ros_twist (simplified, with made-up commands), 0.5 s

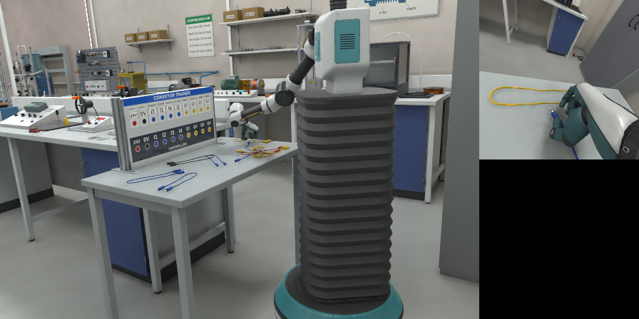R 331 -636 798, 12 -23 -97, -89 -46 0, 12, tips 17 28 107, 17 67 109, 6 43 74, -10 40 65, -21 39 58. Base. Camera 424 1598 1256, -1 -97 -25, -100 3 -6

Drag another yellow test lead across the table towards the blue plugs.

twist: {linear: {x: -0.004, y: 0.008, z: 0.053}, angular: {x: 0.00, y: 0.00, z: 0.00}}
gripper: {position: 0.011}
thumb: {thumb_x: 0.001, thumb_y: 0.002, thumb_z: -0.001}
index: {index_x: 0.001, index_y: -0.003, index_z: -0.002}
middle: {middle_x: 0.000, middle_y: 0.000, middle_z: 0.000}
ring: {ring_x: 0.000, ring_y: 0.000, ring_z: 0.000}
little: {little_x: 0.000, little_y: 0.000, little_z: 0.002}
cmd_vel: {linear: {x: 0.000, y: 0.000}, angular: {z: 0.000}}
